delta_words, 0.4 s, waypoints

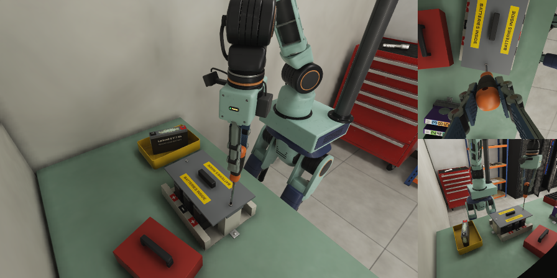R 65 351 390, 0 100 1, 45 -1 89, 31. Base. Camera 636, 0 61 80, 100 0 0

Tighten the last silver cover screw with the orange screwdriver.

R down 3 near 1 cw 10 close 31 B500500500
